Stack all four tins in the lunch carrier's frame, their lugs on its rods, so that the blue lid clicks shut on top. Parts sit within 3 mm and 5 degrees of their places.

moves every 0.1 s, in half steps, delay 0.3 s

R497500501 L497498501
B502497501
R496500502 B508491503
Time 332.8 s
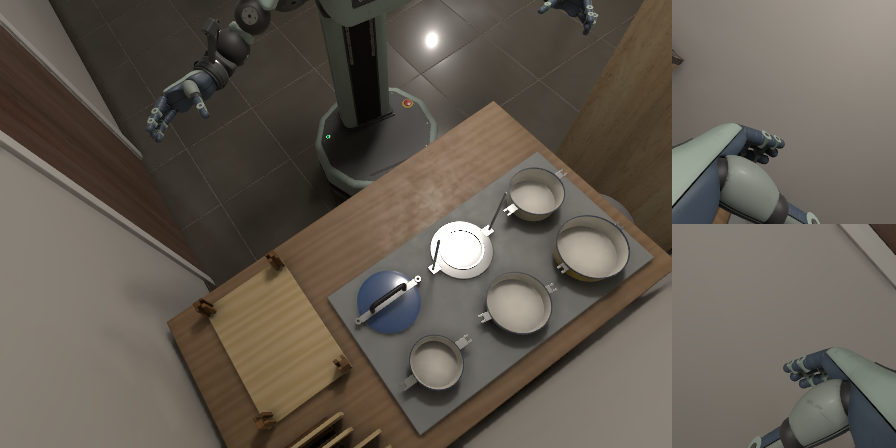C565 R413643363517487402402506482081t513490603i518589604m503590605r489590602e471611456 L600686443452483414413499549081t513510603i518411604m503411605r489410602e602694565

B516482506
B524472509
B530464512
B536459514
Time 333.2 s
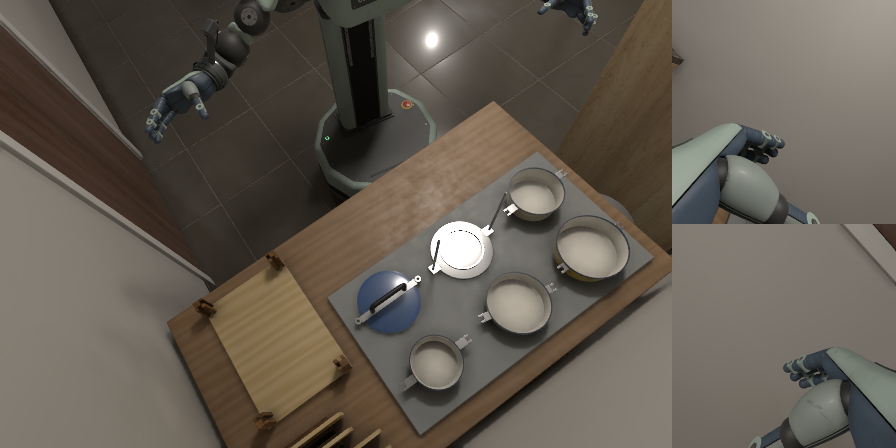C565 R413642361517487402402506482081t513490603i518589604m503590605r489590602e470611454 L599686442453482414412499548081t513510603i518411604m503411605r489410602e601694564

B540455515
B542452516
B542451516
L498498503 B541452516
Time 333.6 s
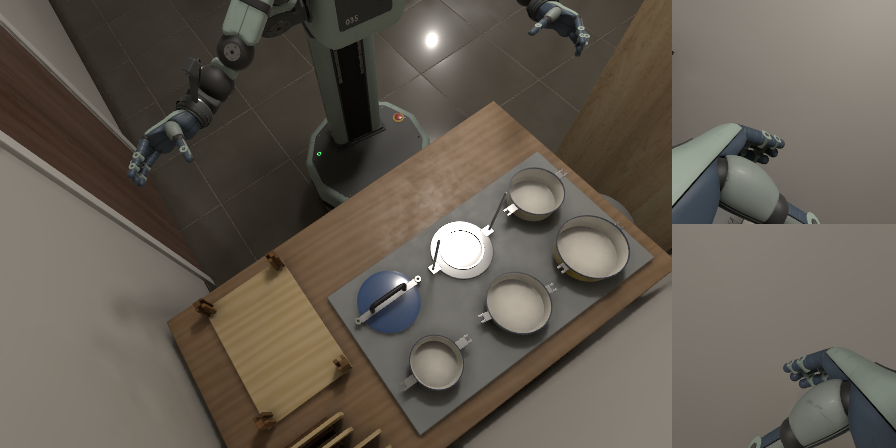C565 R409643341520487403403506479081t513490603i518589604m503590605r489590602e463611436 L592685429455483412411499546081t513510603i518411604m503411605r489410602e591694550

B539455515
B535460513
B529466511
B523474509
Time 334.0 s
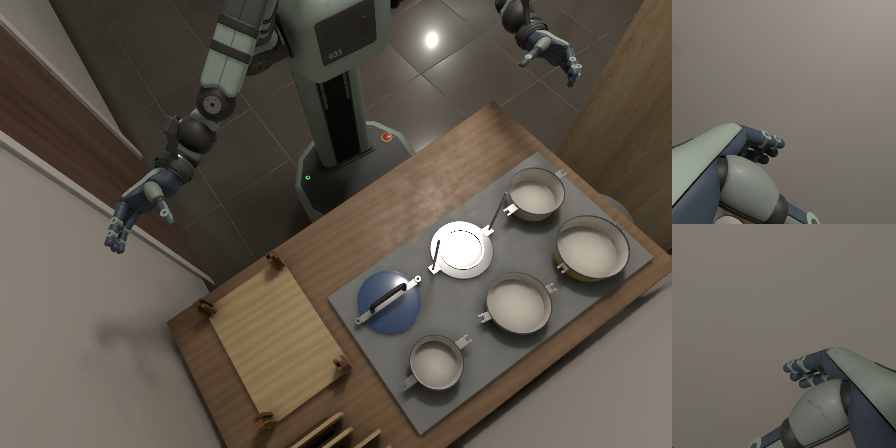C565 R405643309526487404404506473081t513490603i518589604m503590605r489590602e455611411 L583686407460483410409499541081t513510603i518411604m503411605r489410602e577694531

B515483506
B507492503
hold
hold
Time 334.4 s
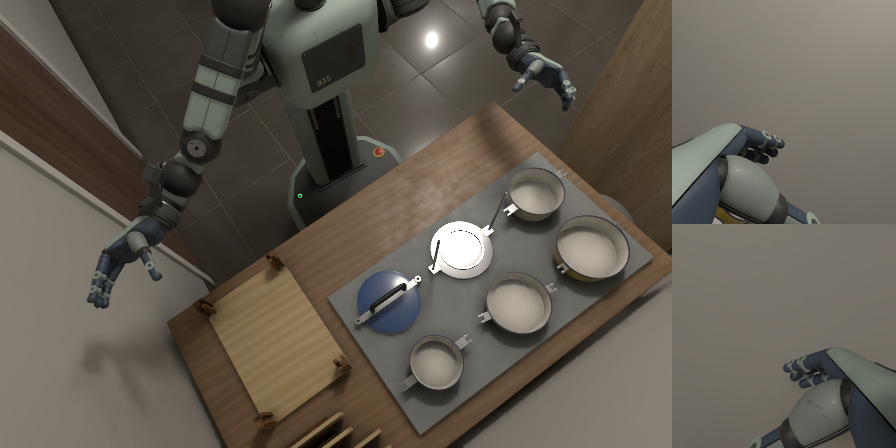C565 R403644291529487405405507470081t513490603i518589604m503590605r489590602e450610392 L579686394463483409407499538081t513510603i518411604m503411605r489410602e567694516

hold
hold
hold
hold
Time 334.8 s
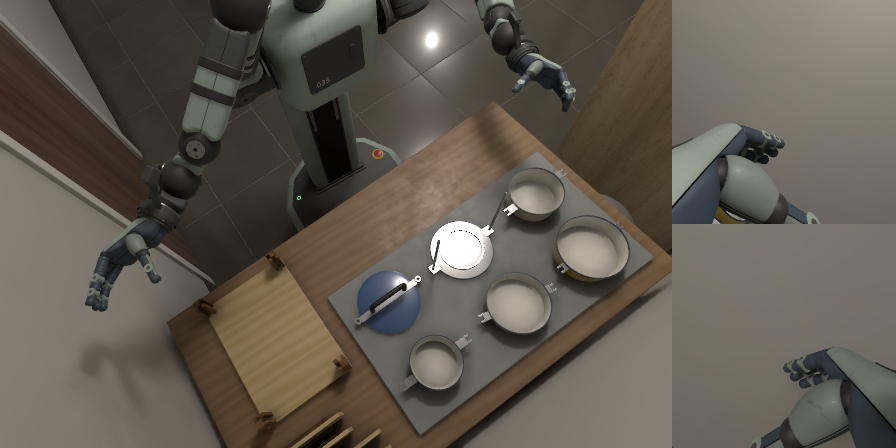C565 R403642290529487405405506470081t513490603i518589604m503590605r489590602e449610389 L579685394463482409407499537081t513510603i518411604m503411605r489410602e565694514

hold
hold
hold
R500502500499494507500t500501500i500499500m500499500r500499500 L498496496502502494500t500499500i500501500m500501500r500501500
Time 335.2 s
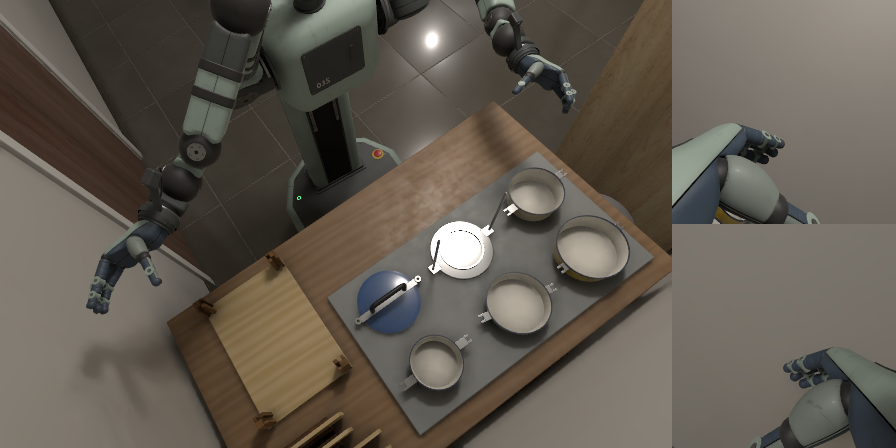C565 R403643289529487405405506470081t513490603i518589604m503590605r489590602e449611389 L579686393463483409407499537081t513510603i518411604m503411605r489410602e566694514

R501506498500488516500t500504501i500496501m500496500r500496500 L498494490503506487500t500496501i500504501m500504500r500504500
R503510500499482523500t500507501i500493501m500493500r500493500 L496492486504508480500t500493501i500507501m500508500r500508500
R506510500499478528500t500509501i500491501m500490500r500491500 L496488483505510476500t500491501i500509501m500510500r500510500
R510512498498478530500t500511500i500490500m500489500r500490500 L494488482507510474500t500489500i500510500m500511500r500511500
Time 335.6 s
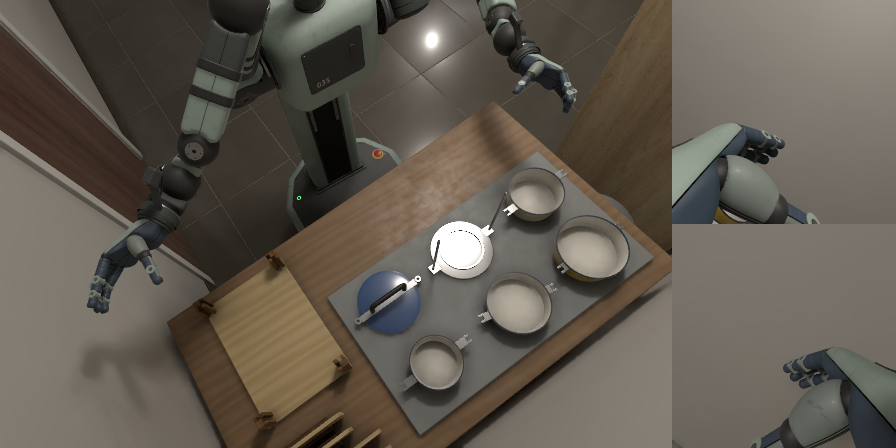C565 R404643289532488406406503467081t513490603i518588605m503589605r489589602e448610389 L579685392462484409408501539081t513510603i518412605m503411605r489411602e566694514

R513514498498478530500t500511500i500490500m500489500r500489500 L494488482508510472500t500489500i500510500m500511500r500511500
R518518497498478530500t500511500i500489500m500489500r500489500 L497488482507510474500t500489500i500511500m500511500r500511500
R523520498498478530500t500505500i500498500m500498500r500494500e469526438 L497488482507512474500t500496500i500502500m500501500r500506500
R528522498498476530500t500501500i500501500m500499500r500499500e452524440 L497490482508512472500i500499500m500501500r500501500
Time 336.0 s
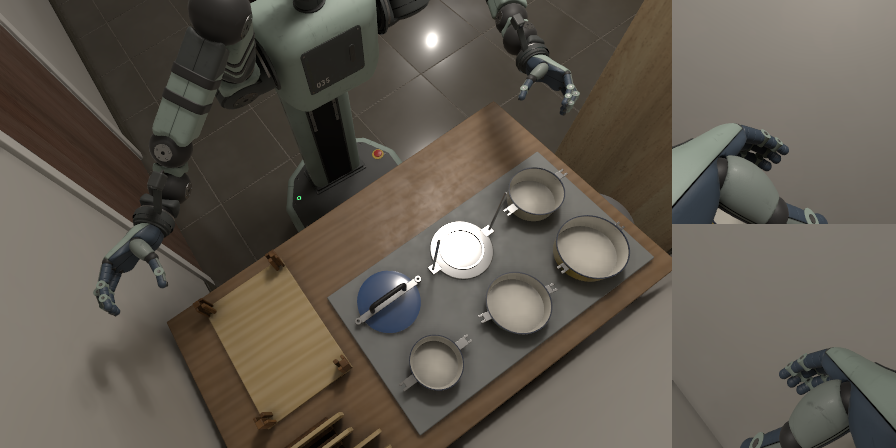C565 R407646289548495412413483453063t513502605i518577605m503577605r490578602e442610385 L578684389453496412412516546063t513498605i518423605m503423605r490423602e569691511

R530524499498476530500t500502500i500499500m500498500r500499500e433518450 L494488482508510472500t500498500i500501500m500502500r500501500
R533528499498476530500t500504500i500496500m500495500r500496500e420510467 L494488482507510474500t500496500i500504500m500505500r500504500
R537530497497474531500r500496500e419506480 L494488482507510474500m500505500r500504500
R542532497497474531500t500506500i500497500m500498500e427508487 L494488482508512472500t500499500m500501500
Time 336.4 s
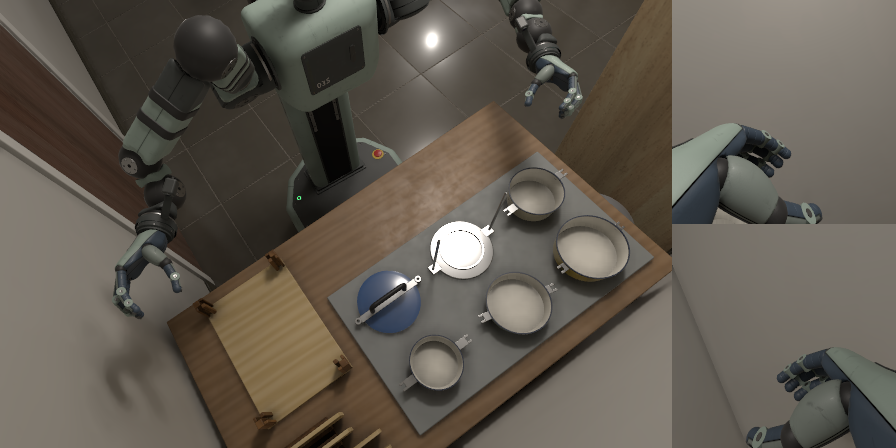C565 R412651289561506421427465441051t513508605i518572606m503572605r490571602e436614373 L578682384447511416421530554051t513492605i518428606m503428605r490430602e573687508

R547536498498476533500t501521496i500489499m500494499e438506492 L497488482508512472500t501483497i500509499m500505499
R549536498498476533500t500501500i500499500m500499500e447508494 L497488482508510472500t499500500i500501500m500501500
R549538498498476530500t500495500i500501500e456510493 L496488480508510472500t500501500i500501500
R549542498498476530500e464512493 L494488482507512474500i500498500
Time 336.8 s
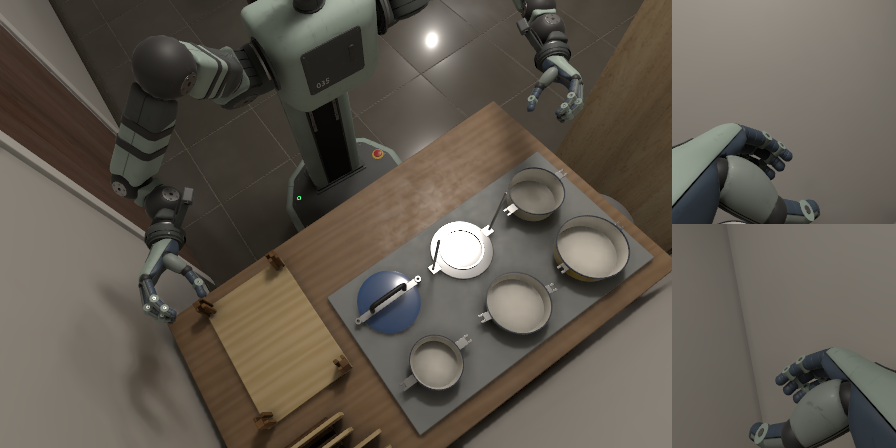C565 R421658288571520433449449431040t513514605i518567606m503567605r490567602e420616368 L577681380443527422434541562043t513488605i518432606m503433605r490434602e577683503

R554544496499478531500e472514492 L494488482507512474500
R558546497499478531500e479514490 L494488482508510472500t500501500
R559546499498478530500e485516487 L496488480508510472500
R561550497498476530500e506518478 L494488482508512472500
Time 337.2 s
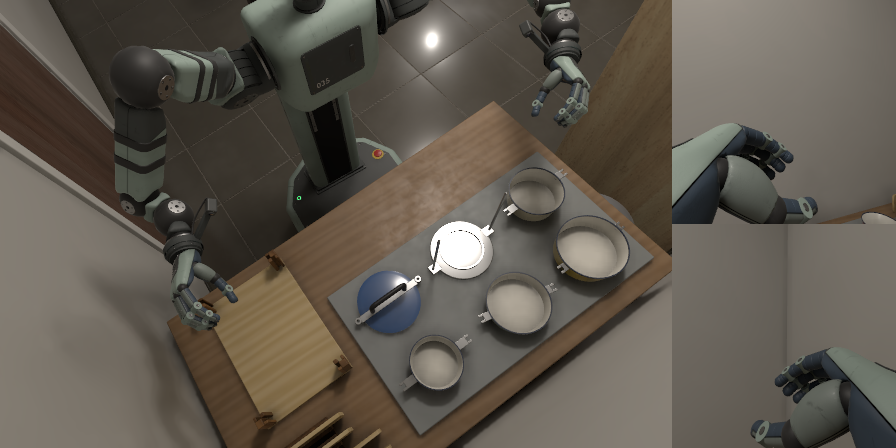C565 R433668288575536445474439425039t513514604i518566605m503566605r490567602e409618366 L576679376444542429448549570039t513486604i518435605m503434605r490434602e580678498

R564552497498476533500e534518473 L494488482508512472500
R569552496498478533500 L496488480505510473500
R572554496498478530500 L496490480507510474500
R574556498498478530500 L494490482508512472500
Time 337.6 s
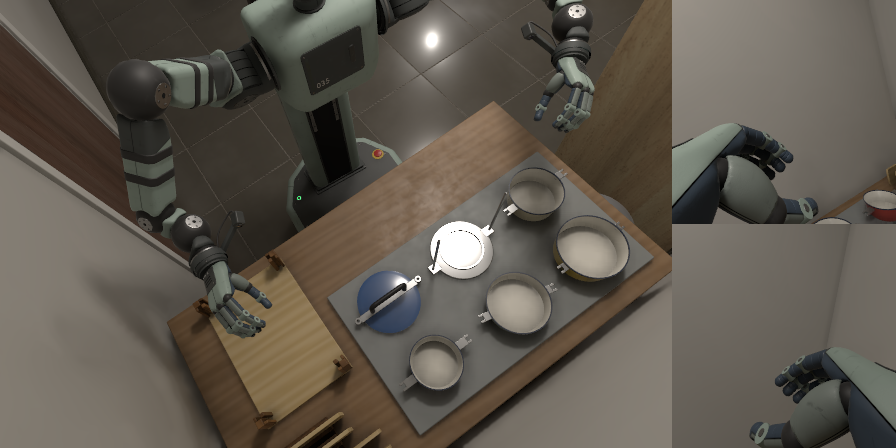C565 R446679287573553457502435424040t513513604i518566605m503566605r490567602e407622363 L576677372448557436465554577040t513487604i518435605m503434605r490434602e583672492

R574558498498478530500 L492488482508512472500
R576558497498478530500 L492488482508510472500
R579562497499478531500 L494488482508510472500
R582564497498478530500 L494490482507510474500
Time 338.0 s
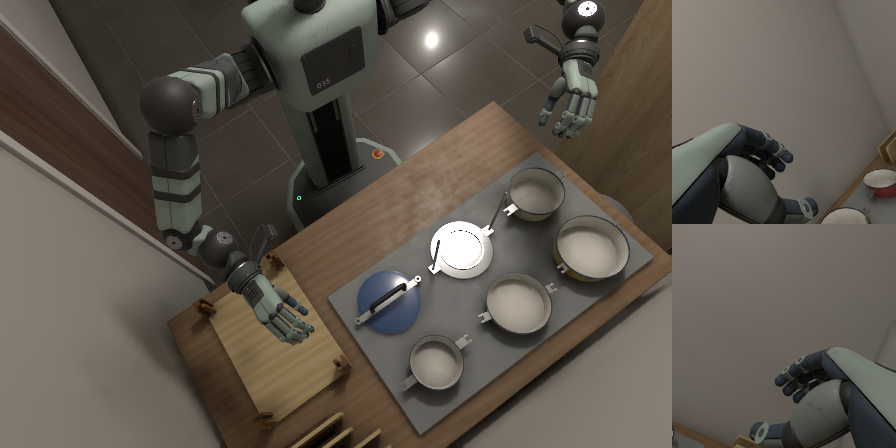C565 R462692286565569468530438428040t513513604i518566605m503566605r490567602e418626358 L575676368456570444483555582040t513487604i518435605m503434605r490434602e585665485

R585564497498478530500 L493490481505512473500
R585564497498478530500 L492490482506512471500
R585566497498478530500 L492490482508510472500
R585568497498478530500 L492488482507510474500
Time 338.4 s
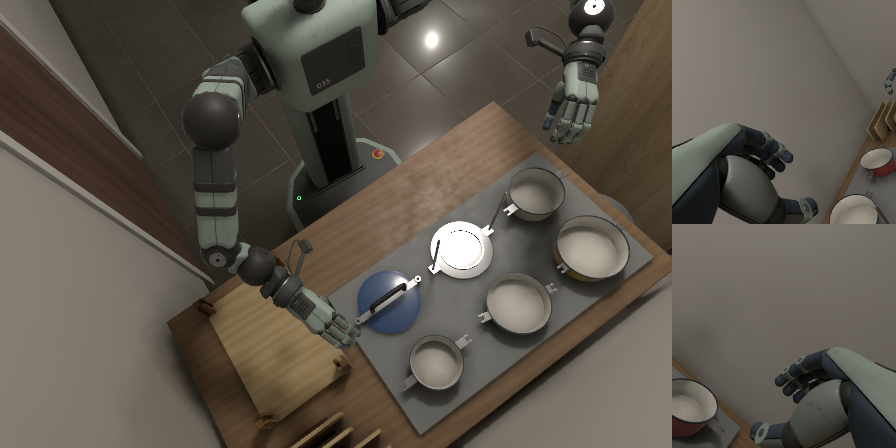C565 R480706285553582477555447436041t513513604i518566605m503566605r490567602e433632354 L575674363467581451501552585040t513487604i518435605m503434605r490434602e585658478

R585566497498480527500 L492490482507510474500
R572554499497484521500 L493492486506508478500
R552540500498488517500e541550498 L495492490505506485500
R528522501499492510500e528536501 L495494496502504491500
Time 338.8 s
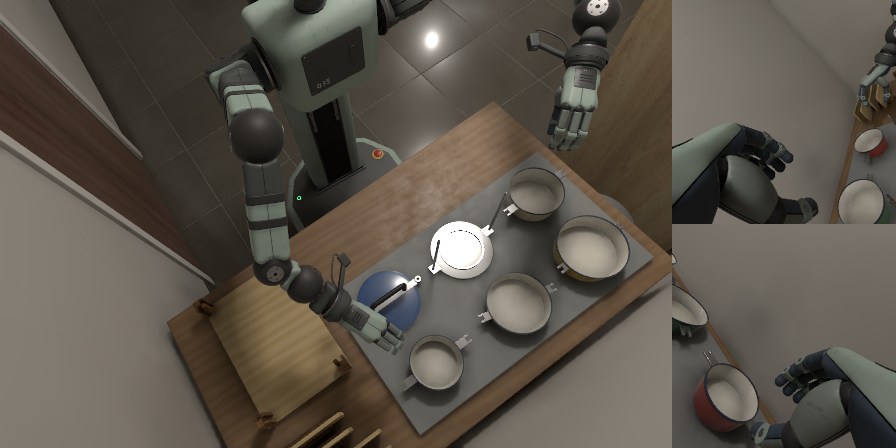C565 R498722285536592484576461447041t513513604i518566605m503566605r490567602e448642352 L574672359480589458518546587040t513487604i518435605m503434605r490434602e584650471

R509508502
hold
hold
hold
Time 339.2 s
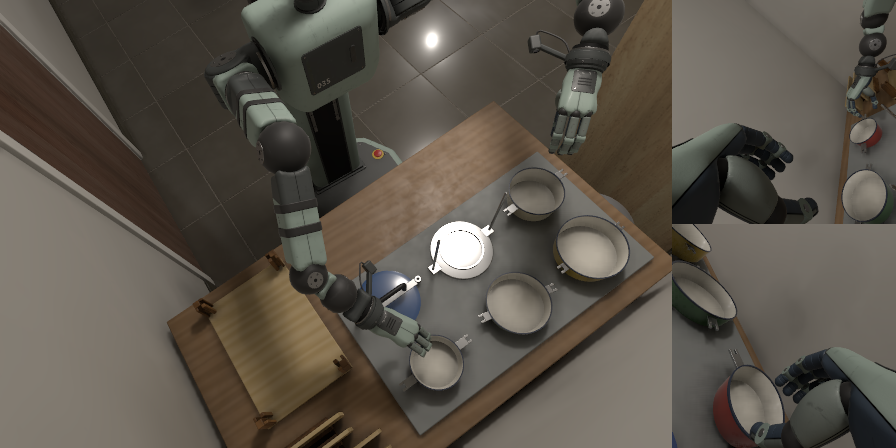C565 R508730284527595486583469454041t513513604i518566605m503566605r490567602e456652352 L574672357488591461526541587040t513487604i518435605m503434605r490434602e582645467

hold
L496500502
R494496500 L495498503
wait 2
R497498503 L497498500
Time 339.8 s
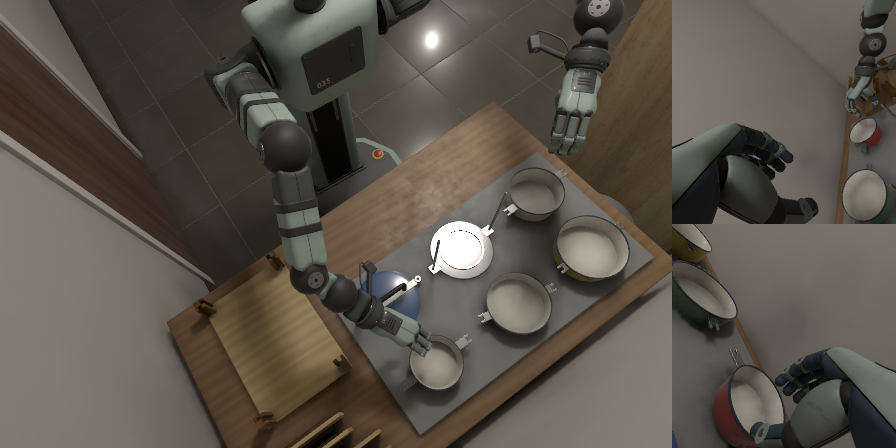C565 R508730284527595485583469454041t513513604i518566605m503566605r490567602e457652352 L574672357488591461526541587040t513487604i518435605m503434605r490434602e582645467

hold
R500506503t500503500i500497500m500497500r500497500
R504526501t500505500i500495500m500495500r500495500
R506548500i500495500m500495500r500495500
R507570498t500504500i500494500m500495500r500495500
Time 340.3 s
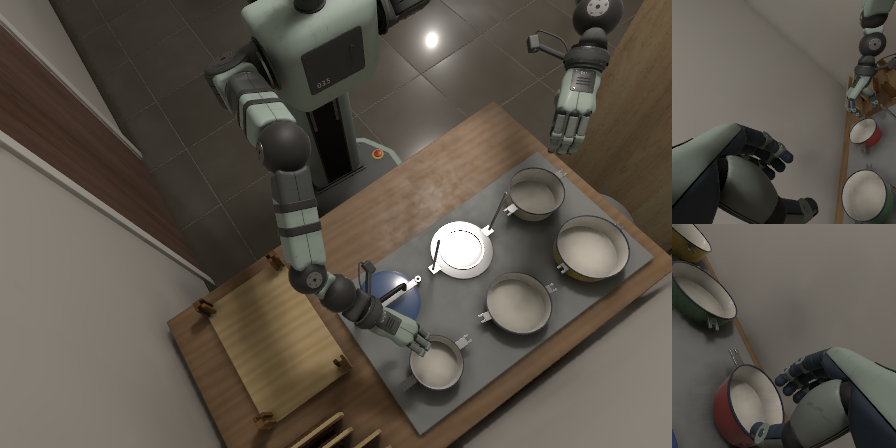C565 R507729284527595485583469454041t513513604i518566605m503566605r490567602e456652352 L573671357488591461526541587040t513487604i518435605m503434605r490434602e582645467

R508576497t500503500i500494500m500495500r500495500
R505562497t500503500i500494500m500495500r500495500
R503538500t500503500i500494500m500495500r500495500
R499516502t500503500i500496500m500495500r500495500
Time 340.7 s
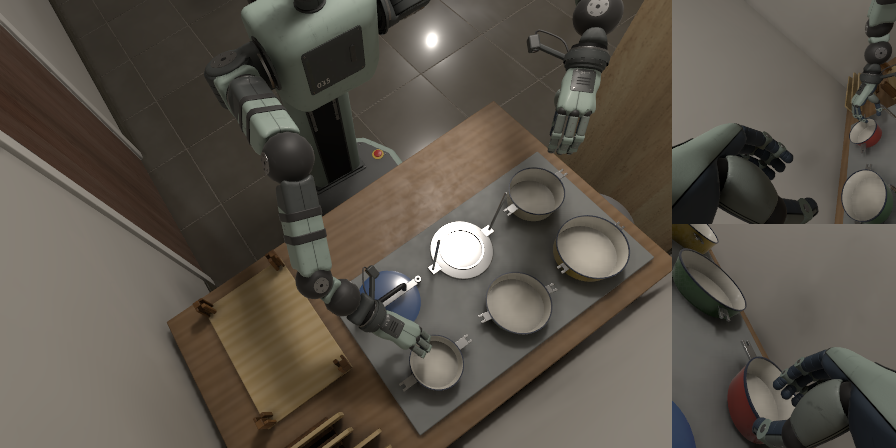C565 R509739284527595486583469454030t513517604i518561605m503561605r490561602e457660350 L573671358488591461526541587040t513487604i518435605m503434605r490434602e582645467

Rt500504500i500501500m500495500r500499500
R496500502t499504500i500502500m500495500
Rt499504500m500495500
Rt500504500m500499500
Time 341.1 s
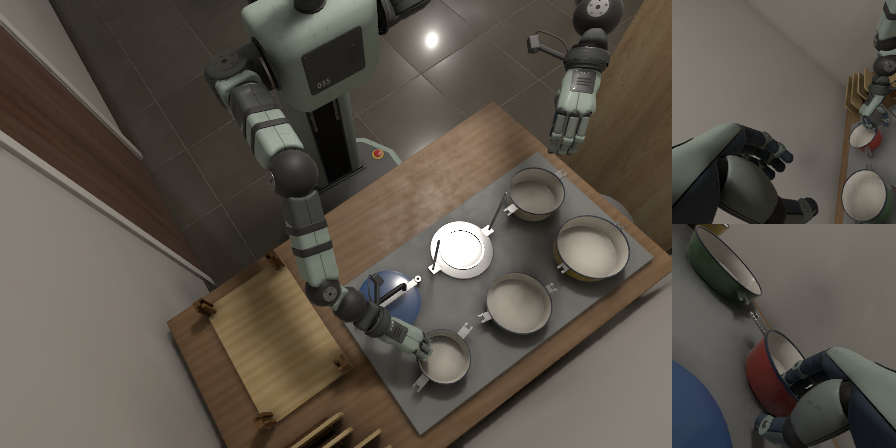C565 R511749283527595485583469454021t513521604i518554606m503555605r490557603e457668349 L573672357488591461526541587040t513487604i518435605m503434605r490434602e582645467

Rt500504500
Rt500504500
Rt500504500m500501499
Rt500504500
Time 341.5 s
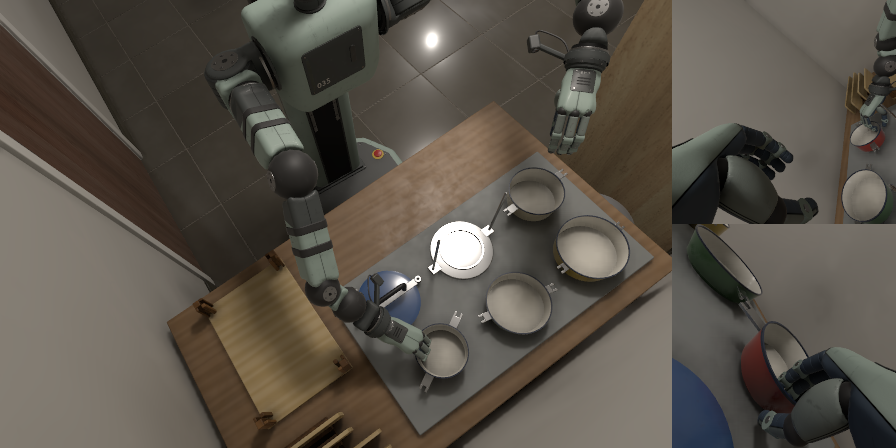C565 R511749283527595485583469454015t512525604i518555606m503550606r490558603e457668349 L574672357488591461526541587040t513487604i518435605m503434605r490434602e582645467

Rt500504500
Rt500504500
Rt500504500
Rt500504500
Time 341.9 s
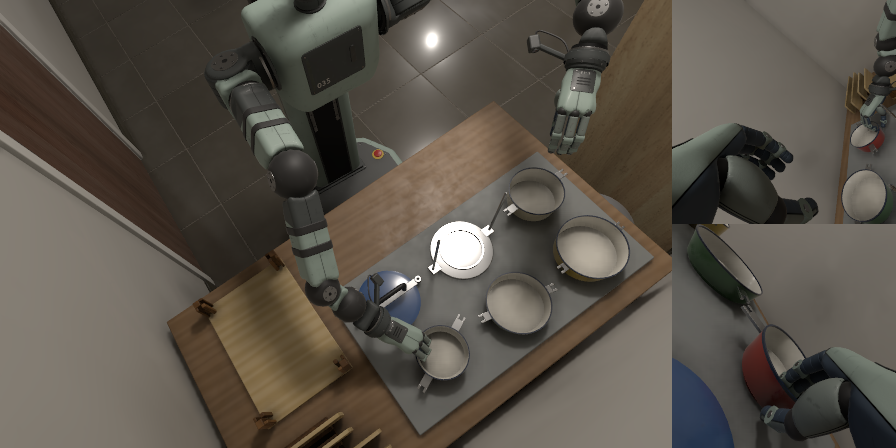C565 R510749283527595485583469454012t513529604i518555606m503552605r490558603e457668349 L574672357488591461526541587040t513487604i518435605m503434605r490434602e582645467

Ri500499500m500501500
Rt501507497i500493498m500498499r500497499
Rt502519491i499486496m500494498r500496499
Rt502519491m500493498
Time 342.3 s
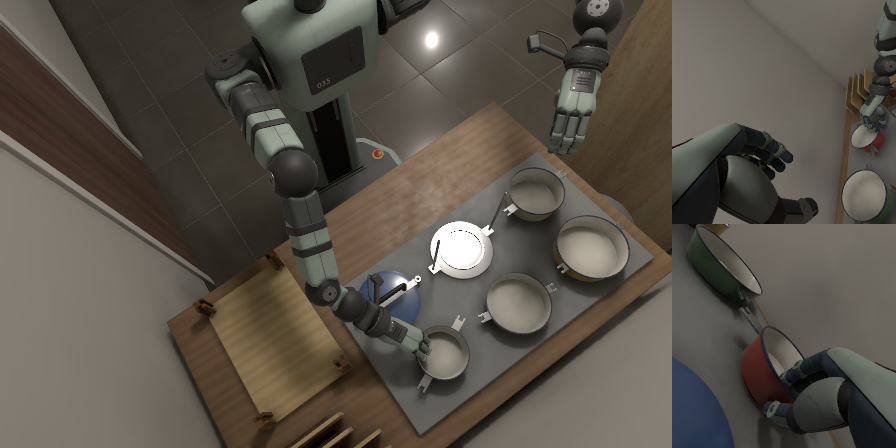C565 R510749283527595485583469454007t513534604i518555606m503552605r490558603e457668349 L573672357488591461526541587040t513487604i518435605m503434605r490434602e582645467

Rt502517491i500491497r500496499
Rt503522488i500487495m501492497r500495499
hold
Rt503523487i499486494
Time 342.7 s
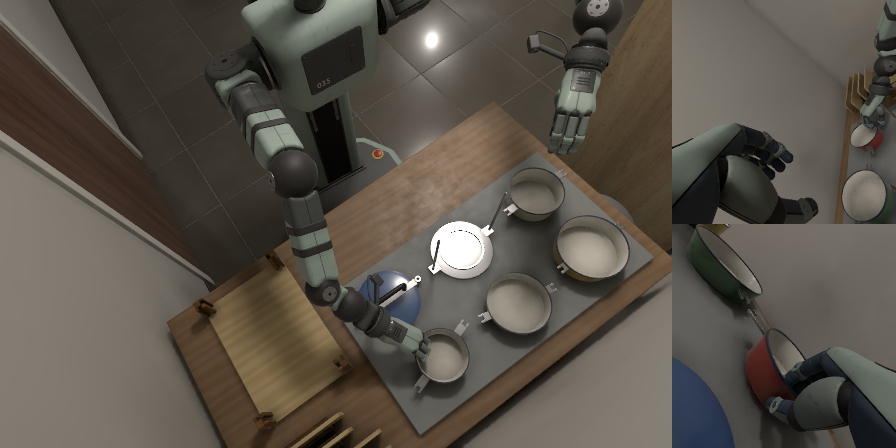C565 R510749283527595485583469454000t513539603i517550604m503551604r490556602e456668349 L573672357488591461526541587040t513487604i518435605m503434605r490434602e582645467

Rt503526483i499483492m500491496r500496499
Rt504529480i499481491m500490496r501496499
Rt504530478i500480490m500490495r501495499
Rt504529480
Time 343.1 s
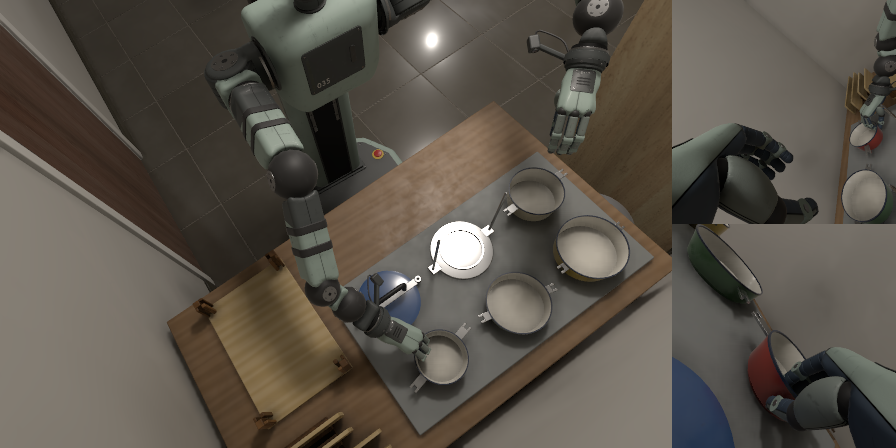C565 R510749283527595485583469454000t514540603i517549604m504549604r489554602e456668349 L573672357488591461526541587040t513487604i518435605m503434605r490434602e582645467

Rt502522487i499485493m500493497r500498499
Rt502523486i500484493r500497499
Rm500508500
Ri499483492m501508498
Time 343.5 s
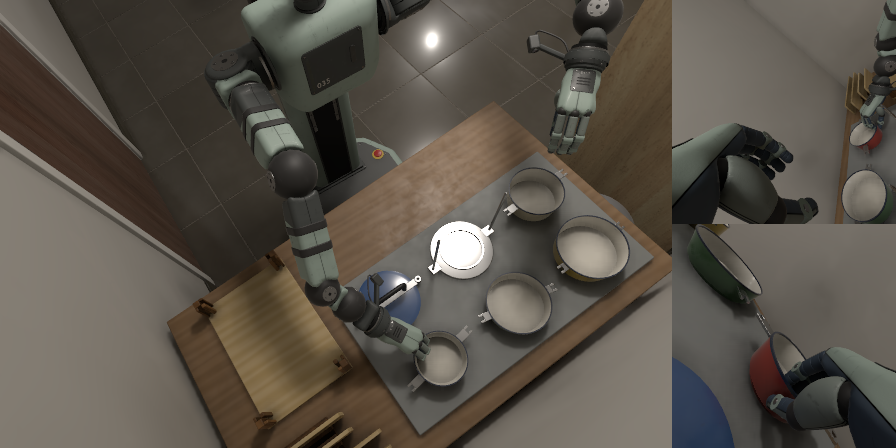C565 R510749283527595485583469454000t514541602i517550604m504549604r490552602e457668349 L573671357488591461526541587040t513487604i518435605m503434605r490434602e582645467

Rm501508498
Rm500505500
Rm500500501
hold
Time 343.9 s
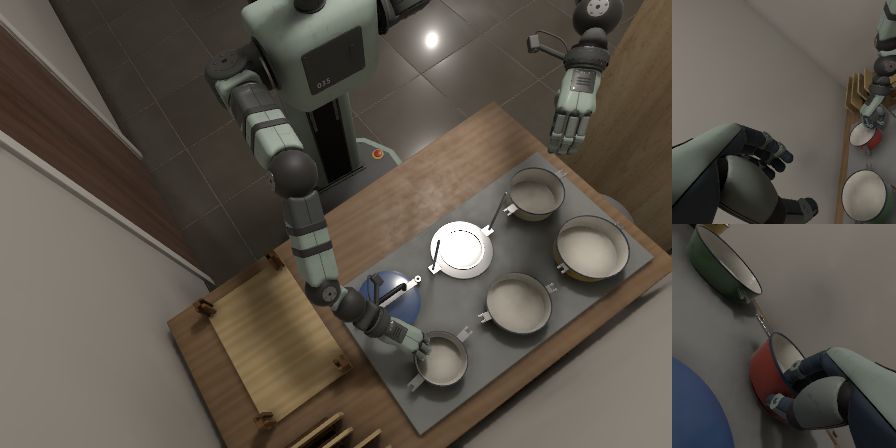C565 R510749283527595485583469454000t515541602i519550605m504554603r490553602e456668349 L573671357488591461526541587040t513487604i518435605m503434605r490434602e582645467

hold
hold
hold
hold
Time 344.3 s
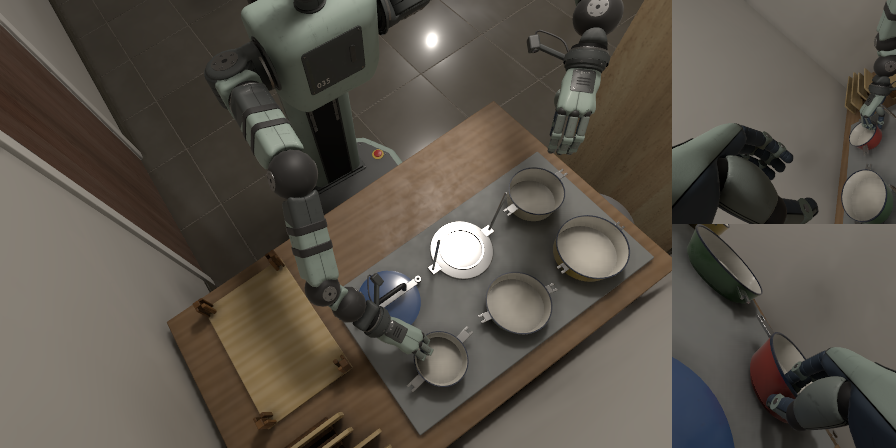C565 R510749283527595485583469454000t514541602i517550605m505557603r490553602e457668349 L573672357488591461526541587040t513487604i518435605m503434605r490434602e582645467

R497472503
R499446507
R503422518
R507410532499502502500
R513406546497504500500
R515412556498504499500
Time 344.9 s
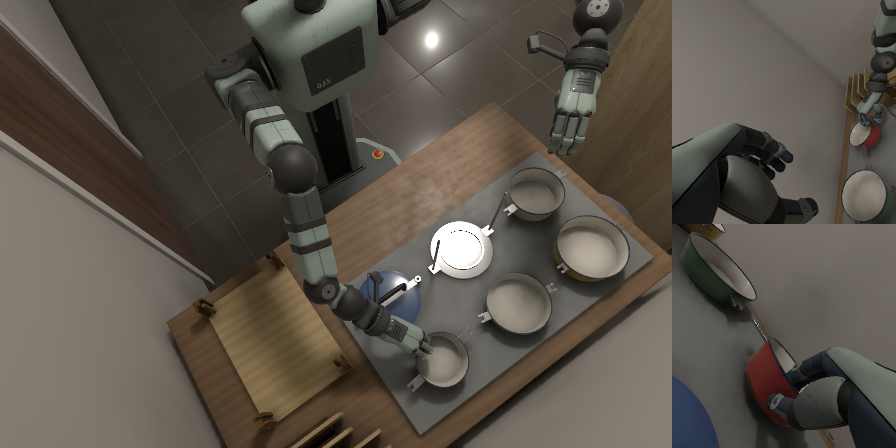C565 R511745283527595485583469454000t514541602i517551605m505556603r490553602e457663350 L573672357488591461526541587040t513487604i518435605m503434605r490434602e582645467

R514414557498504499500
R514414554498504499500e491420550
R514414554498504499500e466418542
R514414557500504497500e469426548
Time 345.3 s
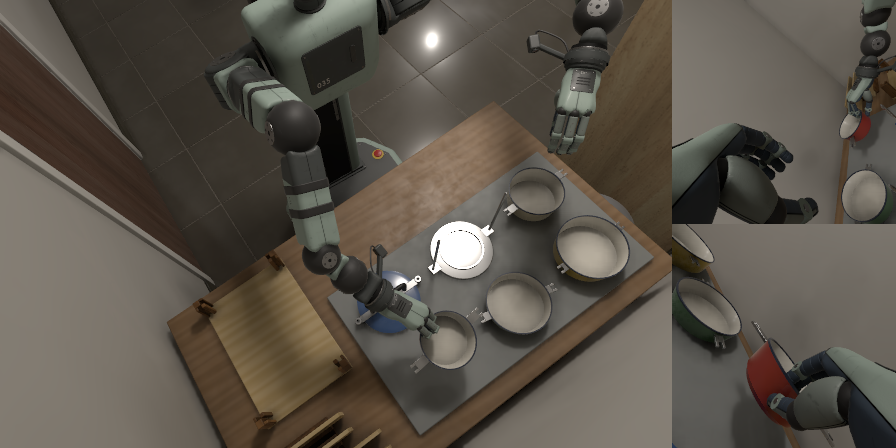C565 R513725293527595484582469453000t514542602i517551605m505556603r490553602e462644360 L574671358488591461526541587040t513487604i518435605m503434605r490434602e582645467

R516418561498504499500e478434555
R519424567498504499500e479442558
R521438576498504499500e473450556
R525454585498504499500e471458549
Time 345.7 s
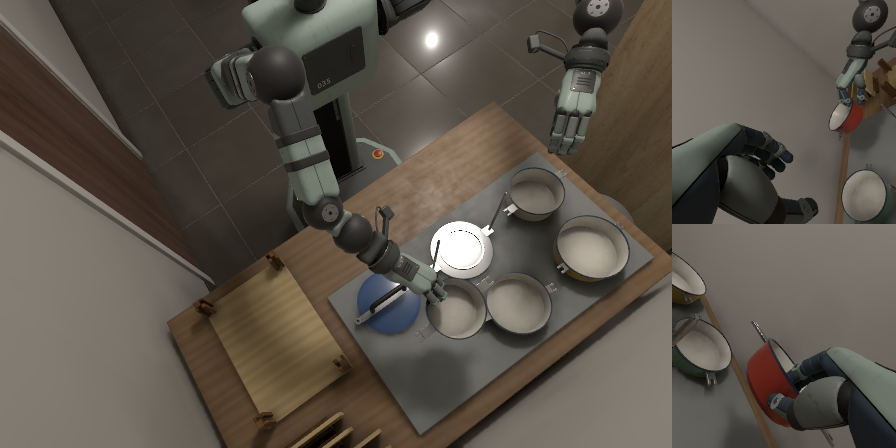C565 R517707304527594482580467450000t514542602i517551605m505556603r490553602e458626371 L573671357488591461526541587040t513487604i518435605m503434605r490434602e582645467

R525476590498504499500e473468537
R527494594498504499500e481478526
R527508597498504499500e490488518
R525512593498504499500e499496510
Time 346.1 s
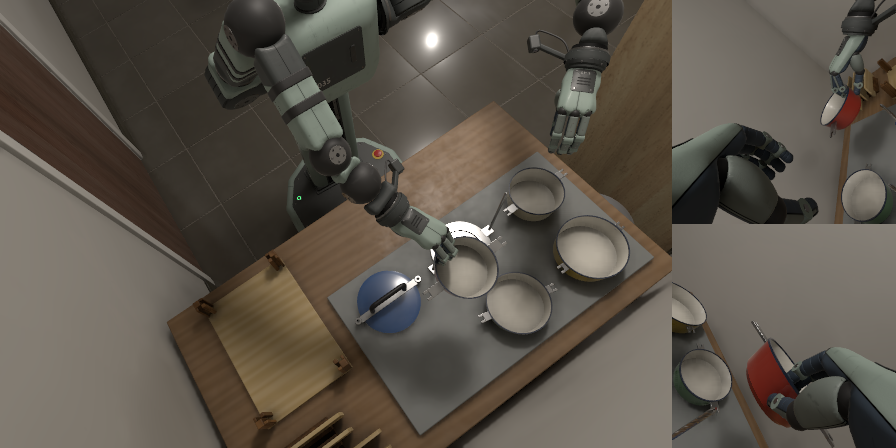C565 R522693321527594480579466448000t514542602i517551605m505556603r490553602e452614384 L574672358488591461526541587040t513487604i518435605m503434605r490434602e582645467

R521512576498504499500e505500504
R514508554e508504499
R505506528e507504498
Re503504497
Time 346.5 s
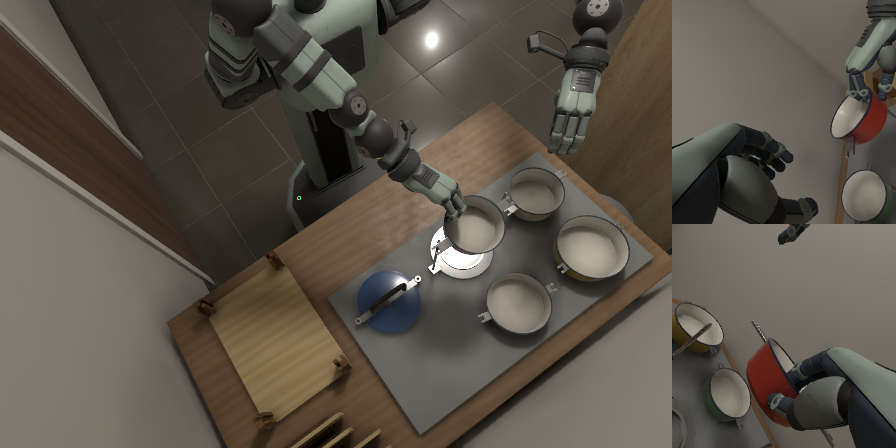C565 R528694341527594478577465446000t514542602i517551605m505556603r490553602e449611389 L574672357488591461526541587040t513487604i518435605m503434605r490434602e582645467

R497498500
hold
R497496503498500499500
hold
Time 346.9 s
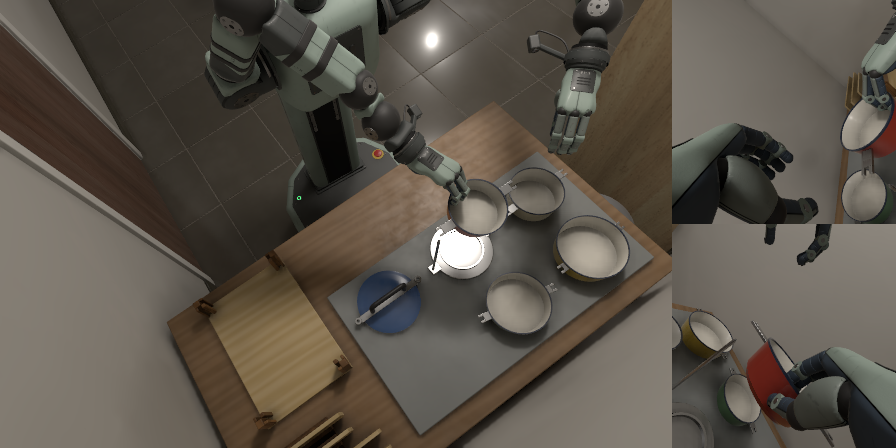C565 R531696348527594477576465445000t514542602i517551605m505556603r490553602e450611390 L573672357488591461526541587040t513487604i518435605m503434605r490434602e582645466

R497502500497500495500
R497510500492498491500e507508482
R495520503488498487500e511516469
R495526503483498483500e519522469
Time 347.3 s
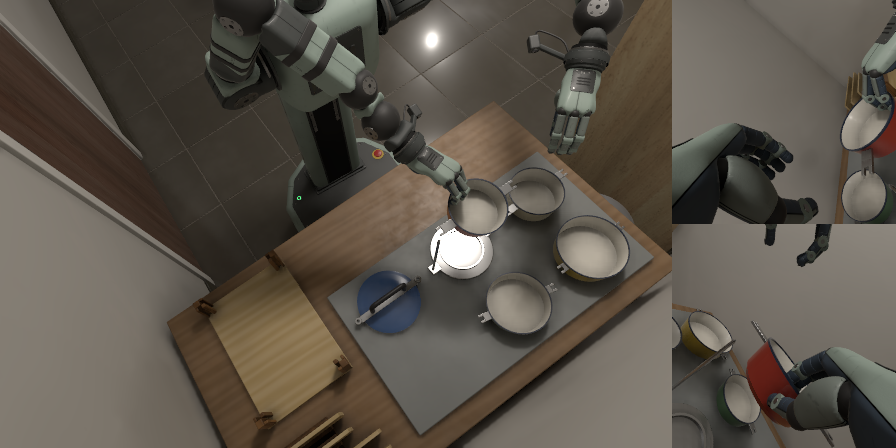C565 R531695349527593477576465446000t514542602i517551605m505556603r490553602e450611390 L573672357488591461526541587040t513487604i518435605m503434605r490434602e582645467

R495532503485496484500
R496540505
R497540503
R499532502 L496498502
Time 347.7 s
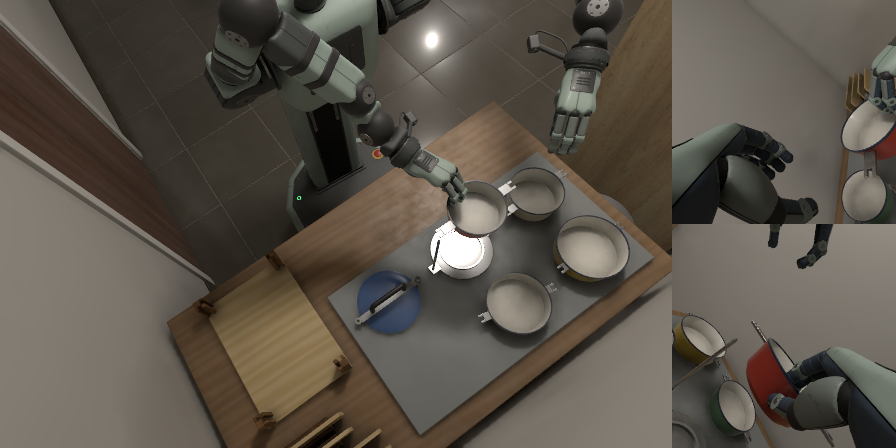C565 R531699348536588470573453450000t514542602i517551605m505556603r490553602e452614385 L573672357488591461526541587040t513487604i518435605m503434605r490434602e582645467

R497522500
R496520502e510518479
R496514502e504516480
R497508500
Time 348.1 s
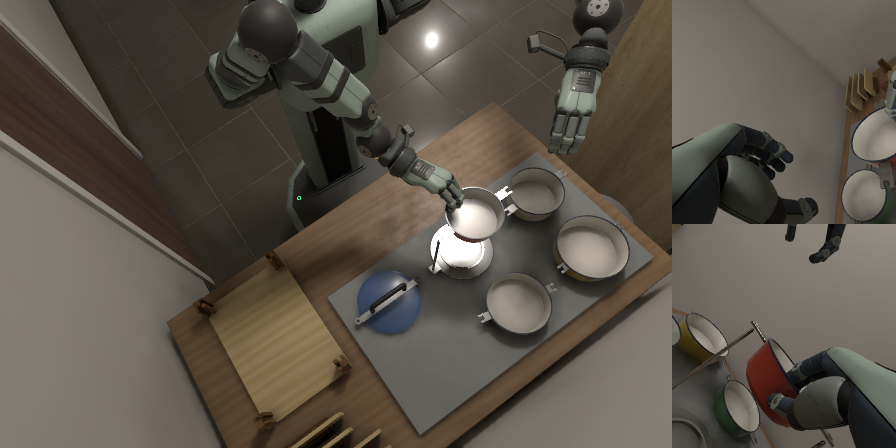C565 R531707349539586467572449453000t515542602i517551605m505556603r490553602e458619382 L574672357488591461526541587040t513487604i518435605m503434605r490434602e582645467

hold
hold
hold
R497522500e511520481
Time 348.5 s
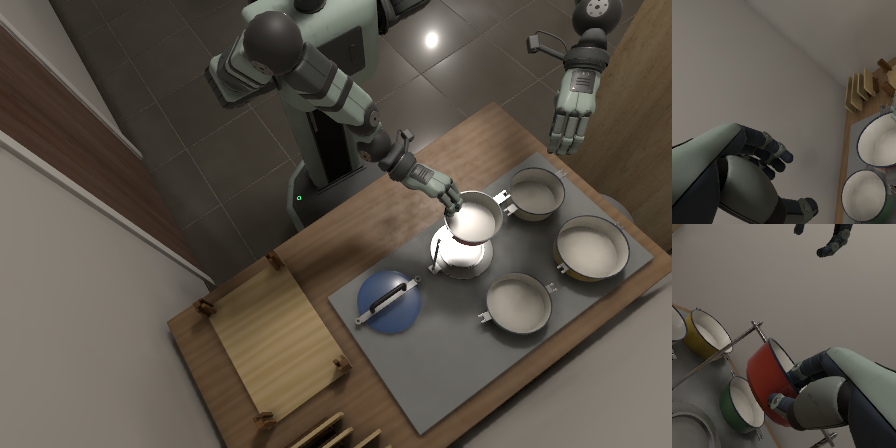C565 R531711348539586468572449452000t514542602i517551605m505556603r490553602e459621379 L573672357488591461526541587040t513487604i518435605m503434605r490434602e582645467

R497550500e517546456
R497578500e529566451
R497594500e533582449
R497600503e533590452
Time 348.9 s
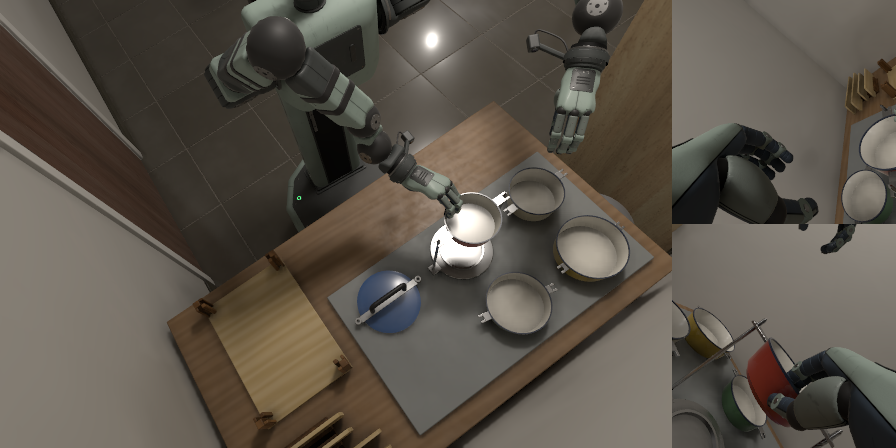C565 R531715349539586467572449453000t514542602i517551605m505556603r490553602e460623378 L573671358488591461526541587040t513487604i518435605m503434605r490434602e582645467

R496596502e528588458
R496578502e521574470
R496558502e516554485
R497538503e511536494
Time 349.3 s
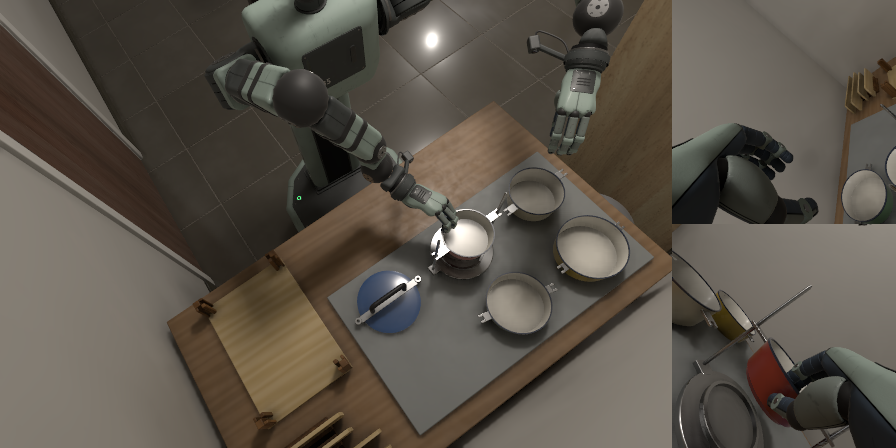C565 R531735348539586468572449452000t514542602i517551605m505556603r490553602e466639367 L573672357488591461526541587040t513487604i518435605m503434605r490434602e582645467

R497522503e505524494
Re501512496
R497500500
hold
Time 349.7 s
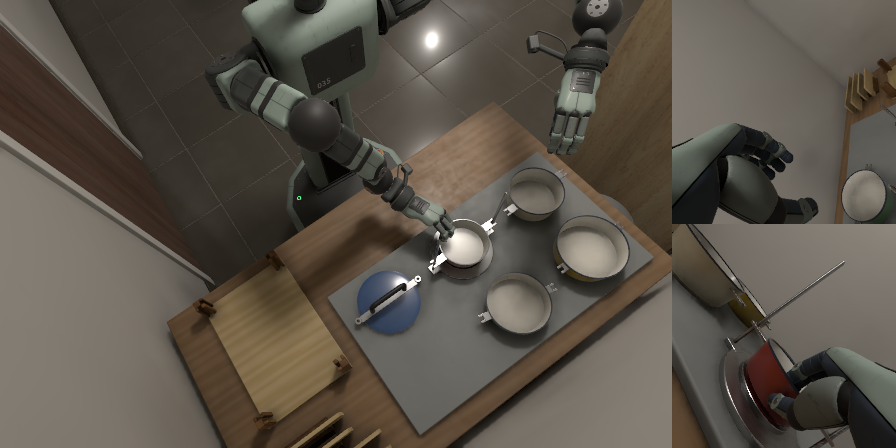C565 R531746348539586467572449452000t514542602i517551605m505556603r490553602e469652362 L573672357488591461526541587040t513487604i518435605m503434605r490434602e582645467

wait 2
Rt501517490i500486494r500497499 L498510506500498500500m500501500
R497500500501498498500t500506497i500495498r500499500 L498522511501496498500
Rt500499500i499500500r500501500 L501534517501494498500
Ri499500500m500501500 L502544523500492500500
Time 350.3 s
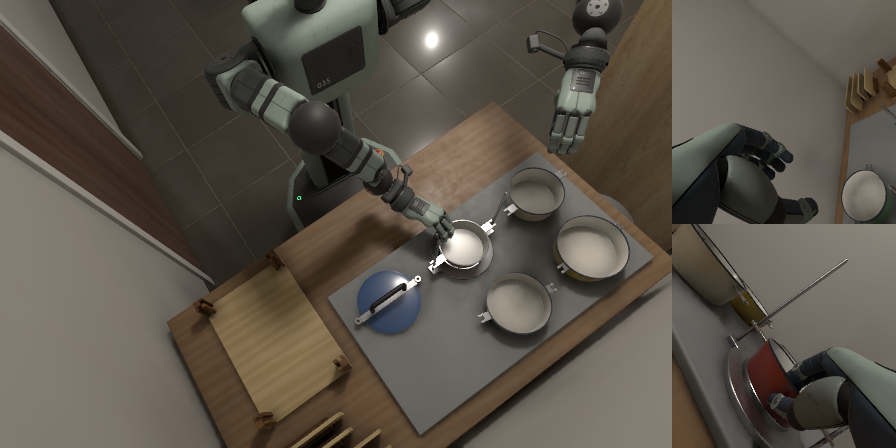C565 R531748348539586467572449452000t514542602i517551605m505556603r490553602e469653362 L573672358488591461526541587040t513487604i518435605m503434605r490434602e582645467

Rt500499500m500502500r500501500 L503552527502490501500
Rt500499500i501500500r500501500 L503556527502488501500
Rt500497500i500502500m500504500r500503500 L503556527501488498500
Rt499488501i501507500m500507501r500506500 L503558527501490498500
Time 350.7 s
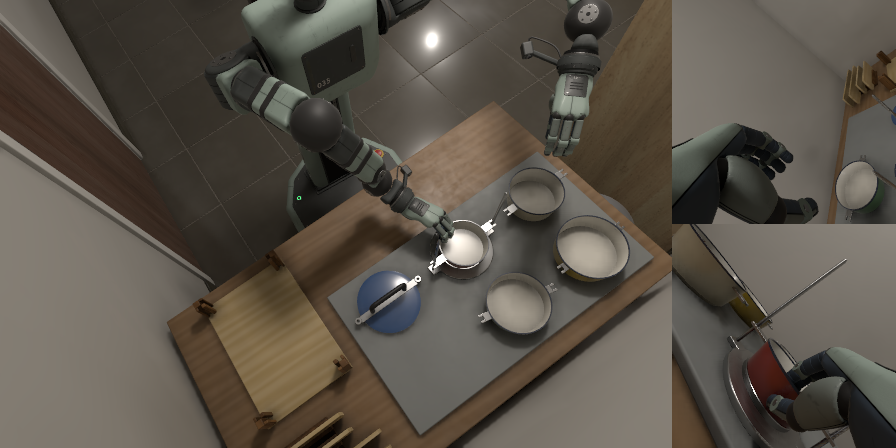C565 R531748348540586468572449453002t514540602i517553605m505556603r490554602e470652363 L574679361490591461522540589039t513487604i518435605m503435605r490434602e583648471

Rt499478502i500512500m499511502r500509500 L502556525500490500500
R499496502t499478502i500512500m499513501r500510500 L502558525500490500500
R497484503t499484501i500507500 L503556527501490498500
R496470502497500500500i500501500m499504500r500502500 L503556527503490500500
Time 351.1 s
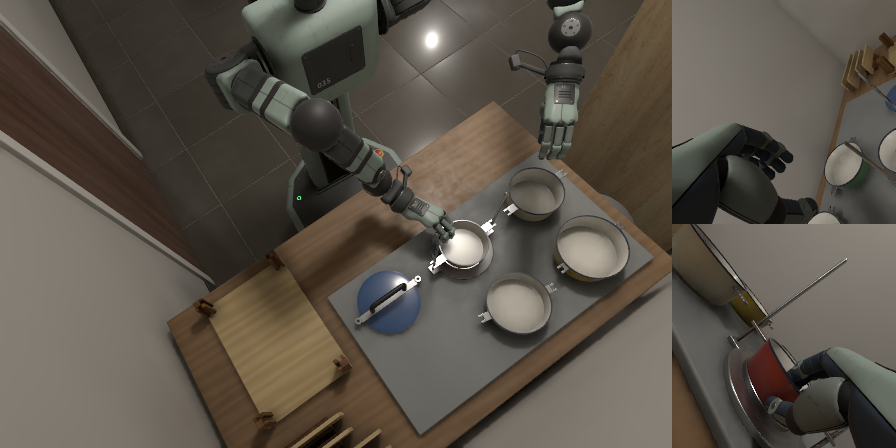C565 R530748348540586468572449453009t514536602i517556605m505560604r490558602e470652363 L575691366493592461515540591039t513487604i518435605m503435605r490434602e585655477

R492450501 L503556527502488501500
R487432500500498500500m500498500e461446496 L503556527500488500500
R482416484502492501500t500499500m500497500e455420512 L502556525501490498500
R476408466503486503500m500497500e451406529 L502556525501490498500
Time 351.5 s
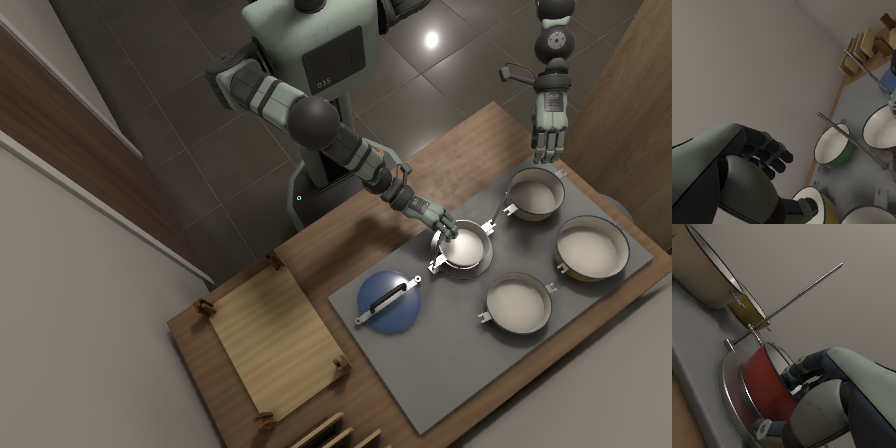C565 R530745349540586468572449453042t513515604i517567605m504573605r490567602e469650362 L577704372496592462508539592039t513487604i518435605m503435605r490434602e585662482

R471406457505482504500m500497500e439414524 L503556527500490500500
R470406453505480504500m500497500 L503556527500490500500
R469406450503480503500m500497500 L503552524503490500500
R469408450503480503500m500497500 L502546523503490500500
